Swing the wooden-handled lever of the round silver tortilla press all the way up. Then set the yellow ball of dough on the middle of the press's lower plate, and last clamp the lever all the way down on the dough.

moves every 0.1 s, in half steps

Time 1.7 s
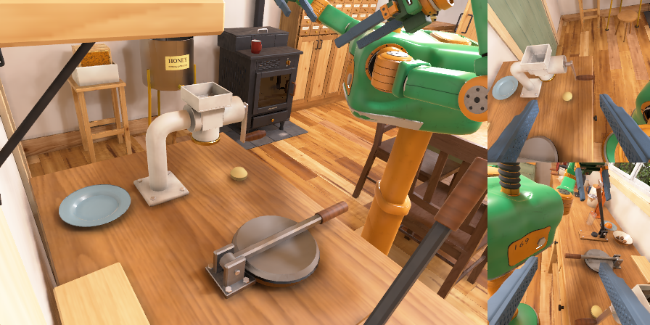C531 R538530501533542415411484458080e561532561 L550532428441564549571513569080e598539380

R502500501 L502500501500500500484
L495512497498492495500
L482530490496480486500
L475540487494472483500
L475542484493470480500
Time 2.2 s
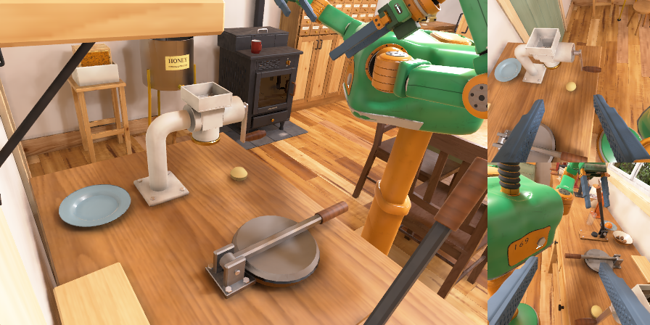C531 R538530501533542415411484458080e561532561 L545539426442572538561508579064e600538380

L475544479493468480500
L479544477494468481500
R504500500 L480544473494470481500
L483542472495470479500
L486544472497468480500
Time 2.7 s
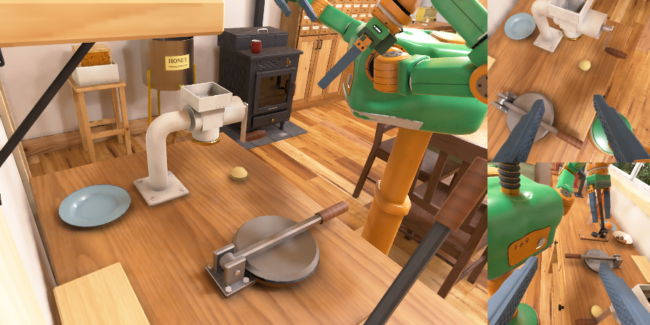C531 R538530501533542415411484458080e561532561 L539552419450585519538502593064e601532382

L487546470497468480500
L491544467497470480500
L495544468498470478500
L498546471498470478500
L501546473500470479500
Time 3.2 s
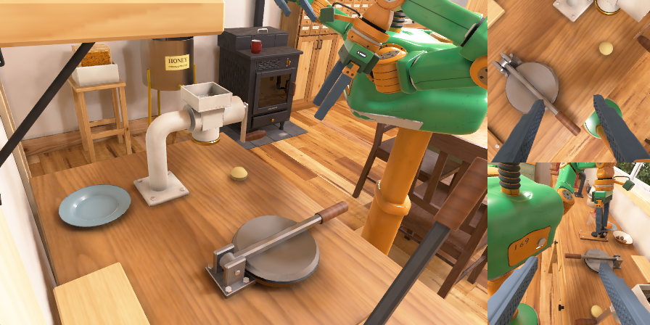C531 R538530501533542415411484458080e561532561 L537565410466594506511498599064e600526384

L506548473501470478500
L509550475501470478500
L512552479501472478500
L516554484502472476500
L520556488504472477500
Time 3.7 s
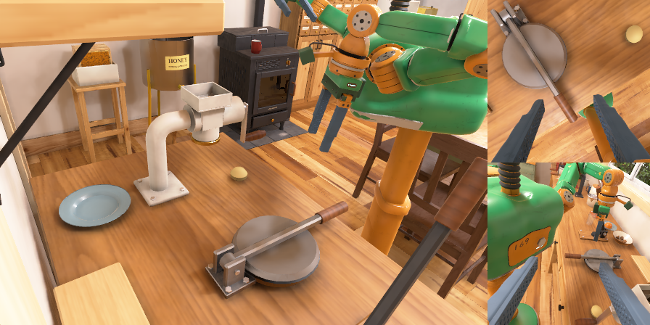C531 R538530501533542415411484458080e561532561 L539579405487599502483496599064e595522383

L524556493504472477500
L529556498505474475500
L531556501505474475500
L536558509506474473500
L541560513506476473500
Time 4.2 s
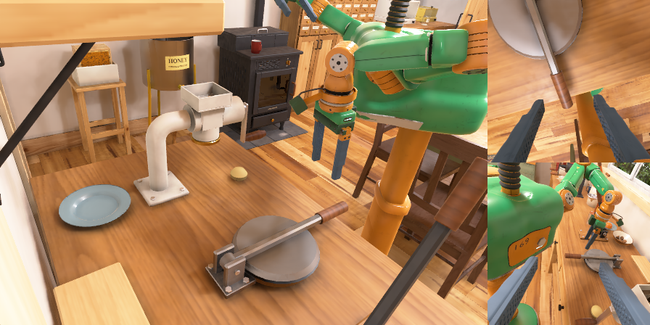C531 R538530501533542415411484458080e561532561 L547596405510599507459498591064e587522382

L546564516506478473500
L550566521507478474500
L550570525505478478500
L544574524505482482500
L533568518504490489500
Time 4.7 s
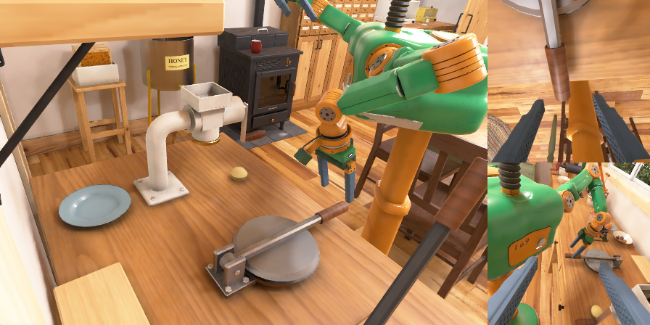C531 R538530501533542415411484458080e561532561 L560616411530594516443504582064e577528379

L523556513502496496500
L513536509
hold
hold
L502498501500500500500
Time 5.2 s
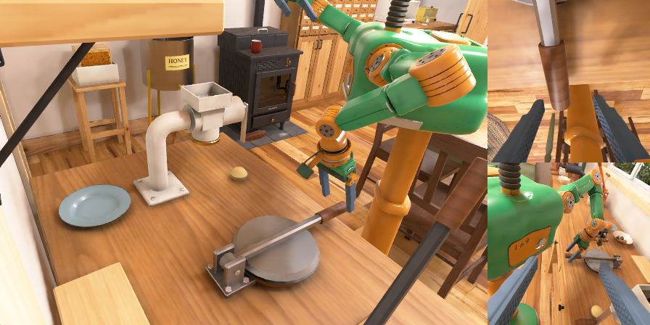C531 R538530501533542415411484458080e561532561 L562622412530594517442504581064e574532378

hold
L503500499500500500480
L507522495
L516554491
L516556491
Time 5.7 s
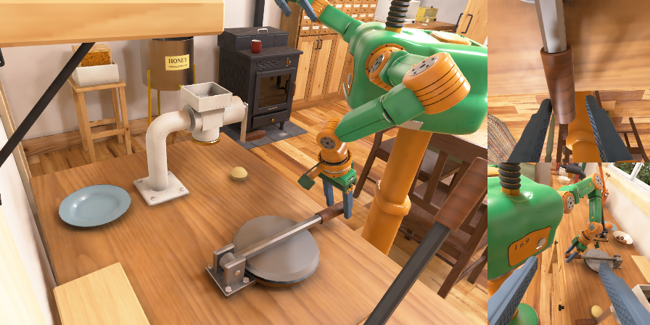C531 R538530501533542415411484458080e561532561 L564629411531594517442504581044e572535377

L508526493
L503504499499500502500
hold
hold
hold
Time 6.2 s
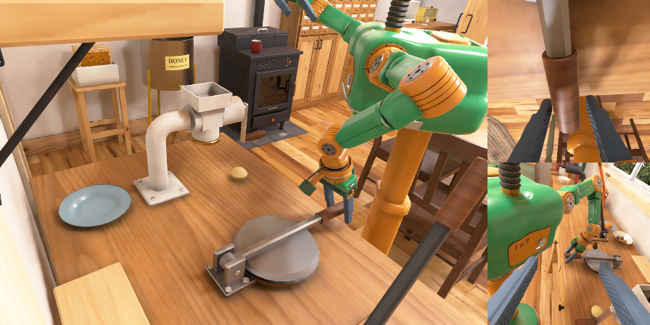C531 R538530501533542415411484458080e561532561 L564631410530594517442504581044e571537377

hold
hold
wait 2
L503500499500500500495
hold
L504500502500500500495
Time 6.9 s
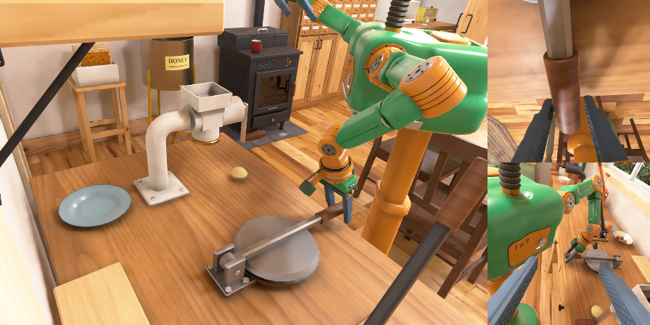C531 R538530501533542415411484458080e561532561 L564631410530594517442504581039e571537377

hold
L502498501500500500495
hold
L502500501499500502495
hold
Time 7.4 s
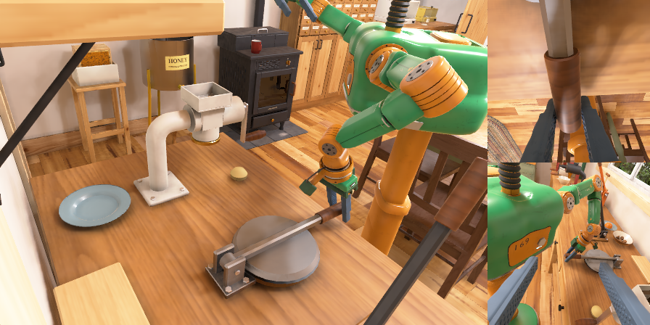C531 R538530500533542415411484458080e561532561 L565631410530594517442504582028e571536377

L501492503500500500495
L500456500503500499500
L496418498
L489400492500500504500
L483398486498500508500
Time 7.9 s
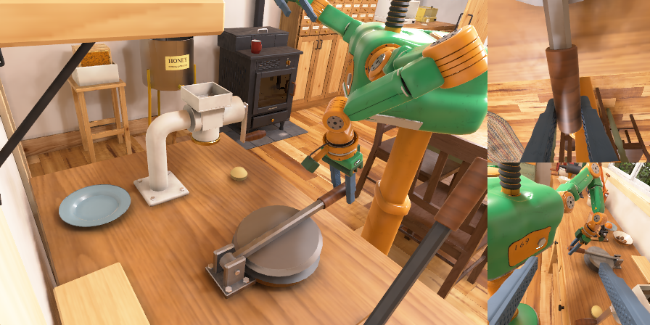C531 R538530501533541415411484458080e561532561 L562613409530594517443503582028e578526380

L474398481495500513500
L468402475490498518500e564462528
L462406470487498525500e562478525
L455408466482498529500e554500514
L447410459481498531500e533522498
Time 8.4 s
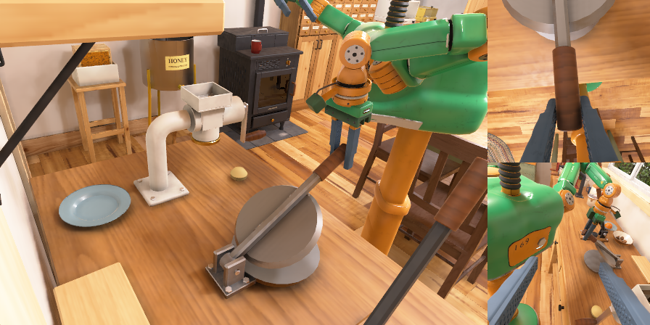C531 R538530501533541415411485458080e561532561 L551586401510599505444502583028e594517386

L443416455480498532500e512530486
L437420452479496534500e499514490
L431424446479496534500
L426428443477496533500
L419432440477498533500
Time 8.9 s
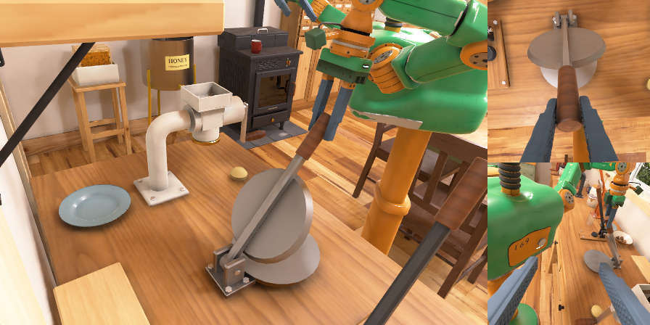C531 R538530501533541415411484458080e561532561 L533565388483598488442500582028e593519384

L415440435477498533500
L413448434477498533500
L408454431477496533500
L406462430478498531500
L403470428478500531500
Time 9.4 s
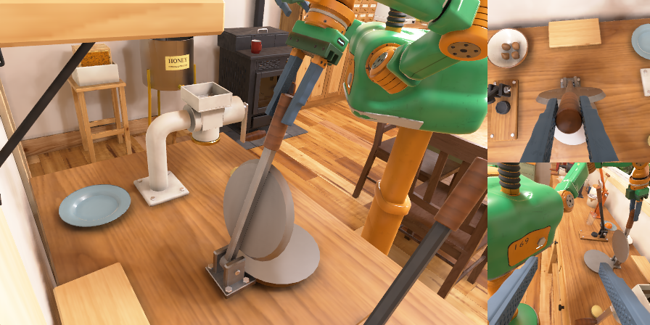C531 R538530501533541415411484458080e561532561 L510553372461588471441500581028e582516384

L399478426480500532500
L399488426481500531500
L399496426478500531500
L402504430480500532500
L407512433481500531500
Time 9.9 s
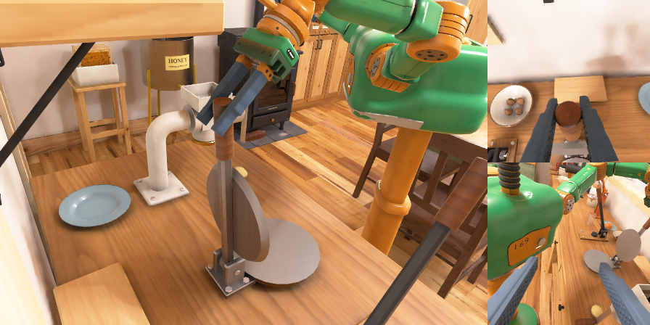C531 R538530501533542415411484458080e561532561 L484550353443569455439502580028e569518384

L422516443483502527500
L440518456487502523500
L457518467490500518500
L471514477495500513500
L488510489498502508500
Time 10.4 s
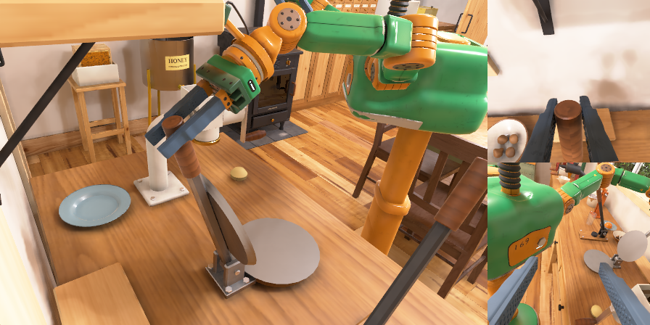C531 R538530501533542415411484458080e561532561 L471553344434555449440502580028e561523384

hold
hold
L499508497504500502540
L499508497504500502540
L499506497501500503540
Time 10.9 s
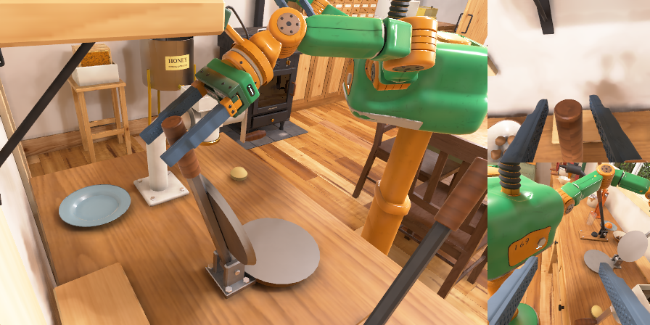C531 R538530501533542415411484458080e561532561 L470554343433554449440501580064e561523384

L503500499499500502523
hold
hold
hold
L521484516505500496500
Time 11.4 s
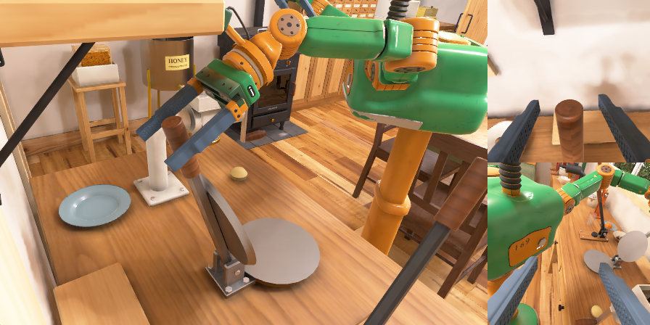C531 R538530501533542415411484458080e561532561 L471554343433554449440501580076e562523384

L546462537508502489500
L559468562510508482500
L561498584507516479500
L550530591505524478500
L538552592504526480500
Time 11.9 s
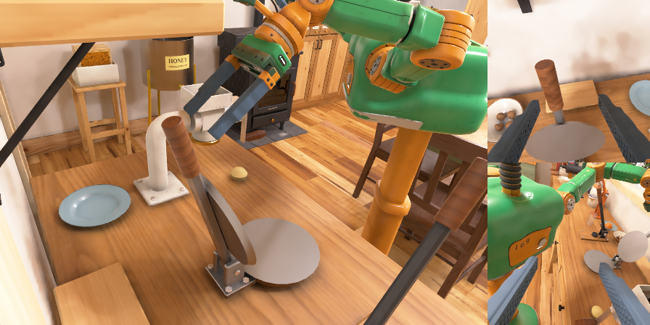C531 R538530501533542415411484458080e561532561 L484553362437567462451504587076e571521382

L528568586502526483500
L521576582501528487500
L520578580500528488500
L521580578500528491500
L522582576502528492500
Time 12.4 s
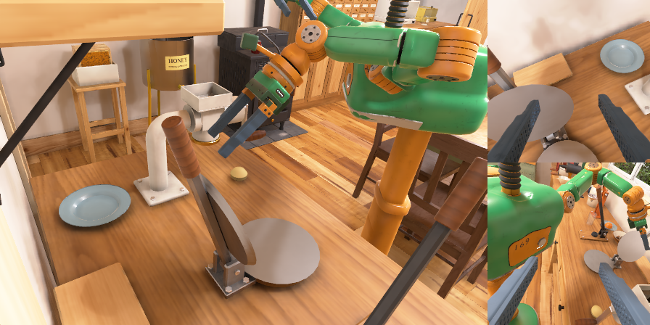C531 R538530501533542415411485458080e561532561 L488574384436573477475508596076e575525380

L522582576503530495500
L520582575503530495500
L519582577506530494500
L518580579506530494500
L519576581505528496500
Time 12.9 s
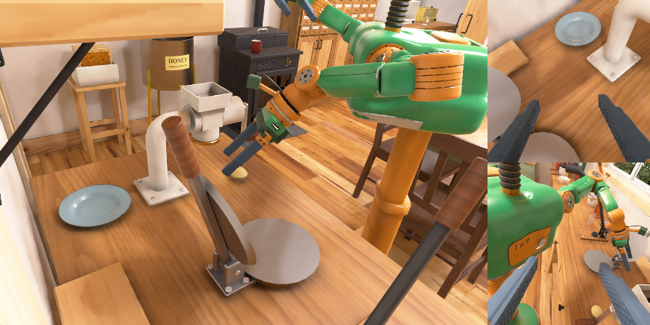C531 R538530501533542415411484458080e561532561 L493596404435576496502506600076e571532378

L522570585505528496500
L524564589505528496500
L526560590504530497500
L529554593504532497500
L531550597502534496500
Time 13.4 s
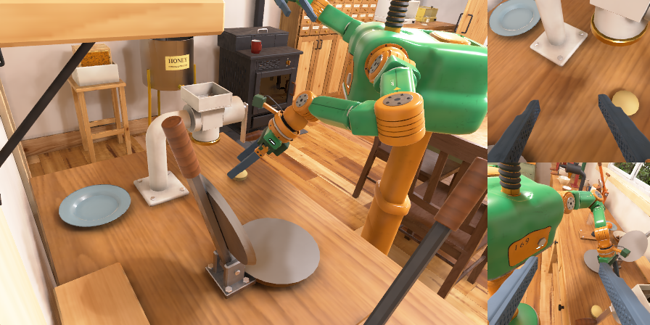C531 R538530501533542415411484458080e561532561 L499612429439578516529503596076e564551378

L533544598503534495500
L531538593503534495500
L527530583503532495500
L519520556502522496500
L510508524501510498500
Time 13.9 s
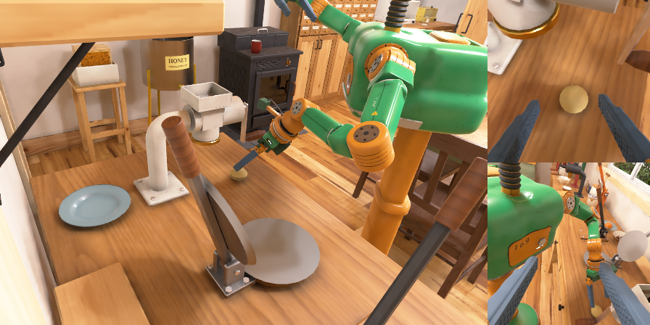C531 R538530501533542415411484458080e561532561 L504620449448579531552501586076e559568385

L504502505501504498500
hold
hold
L500504500500500500490
L488530509
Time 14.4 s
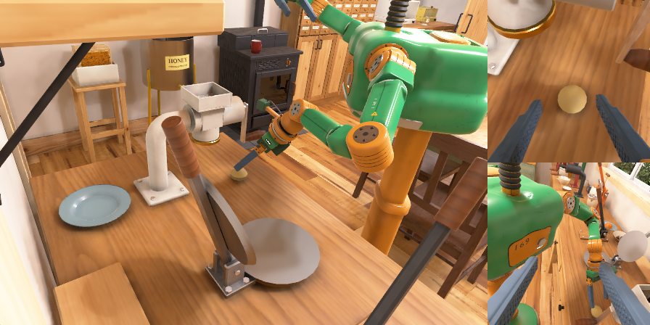C531 R538530501533542415411484458080e561532561 L505621449449580532553500585070e558568385

L479558518502500501500
L485560519
L494548515500502500500
L498526508
L502508501
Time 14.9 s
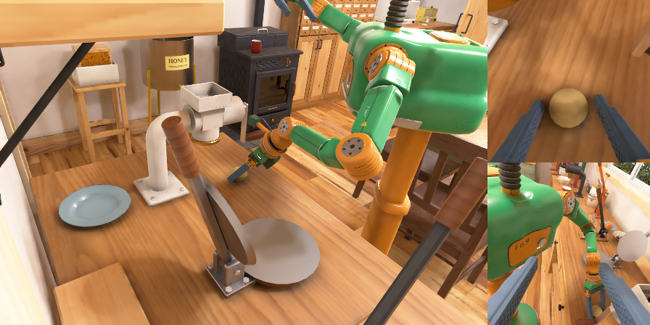C531 R538530501533542415411484458080e561532561 L501634453449580533554500584066e558577391

hold
hold
L502500501500500500497
hold
L502500501499500502497
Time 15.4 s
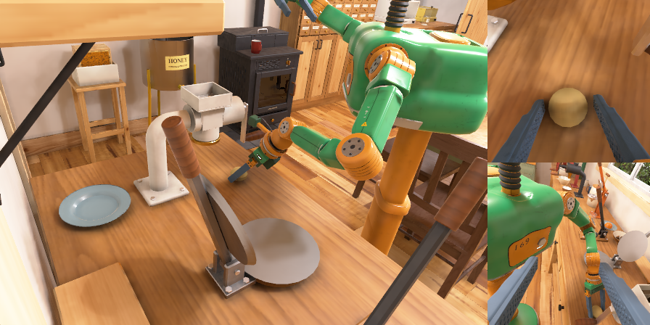C531 R538530501533542415411484458080e561532561 L501634453449580533554500584060e558577391

L503498499
L503498499500500500497
hold
L502500501500500500497
hold
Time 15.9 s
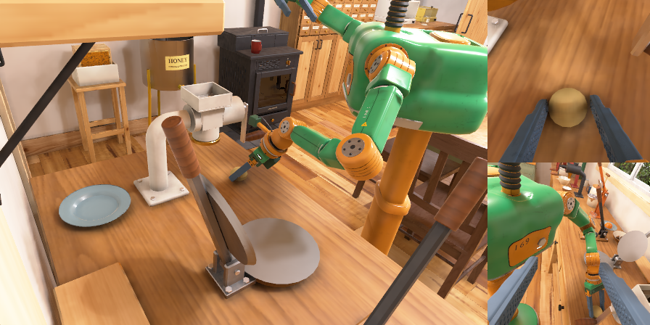C531 R538530501533542415411484458080e561532561 L501634453449579533554500584054e558577391

L503500499500500500497
hold
L503500499500500500497
hold
L502500501500500500497
hold
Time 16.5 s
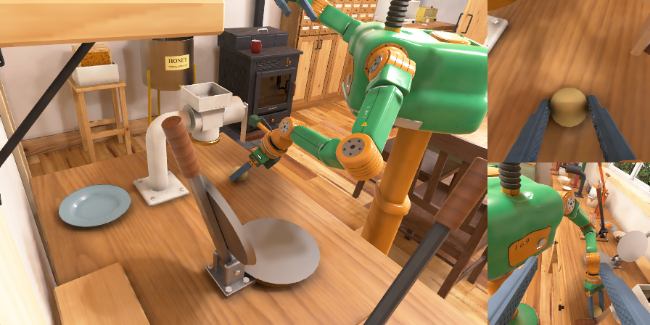C531 R538530501533542415411484458080e561532561 L501634453449580533554500584048e558577391

L501496498500500500497
L504478497500498500497
L506458497500496500497
L508448493499494502497
L510448494499494502497
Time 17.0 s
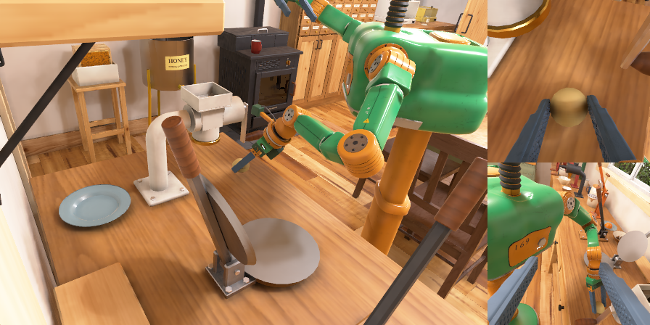C531 R538530501533541415411484458080e561532561 L502625452448579531551500586047e557574389

L508468498500498500497
L503490499500500500497
L500498500500500500497
hold
L503500495500496500497
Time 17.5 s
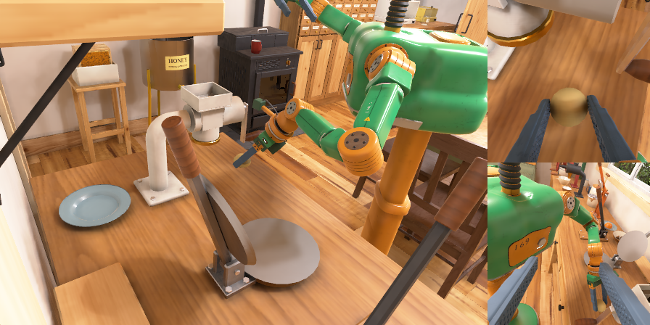C531 R538530501533542415411484458080e561532561 L502622452448580530551500586047e556573389

L503498465498484499500
L503494433497470496497
L505492421497464496500
L505494421497462496500
L504496422497460496500
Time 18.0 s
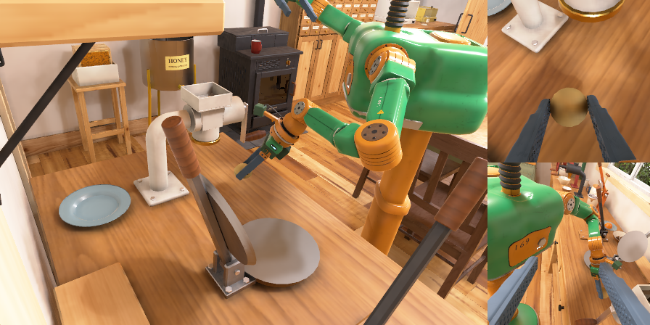C531 R538530501533541415411484458080e561532561 L503621434444582513524501597047e561566383

L504496422497460496500
L505494425496460498500
L508494427496460498500
L512496429498460499500
L513498430498460499500
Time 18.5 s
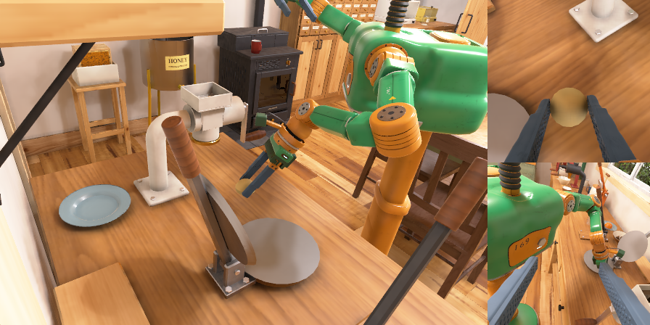C531 R538530501533541415411484458080e561532561 L504620415445583492488502599047e564556379

L516498433497460501500
L520496435497460501500
L523496437499460502500
L524496440499460502500
L527498442497460501500
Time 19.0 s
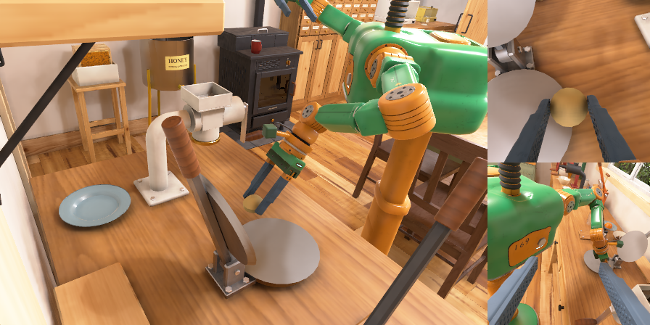C531 R538530501533542415411484458080e561532561 L509619398451582472453502588047e565547377

L532498442496460503500
L537498445498460504500
L540500449498460504500
L543504451496460503500
L541510454498462504500
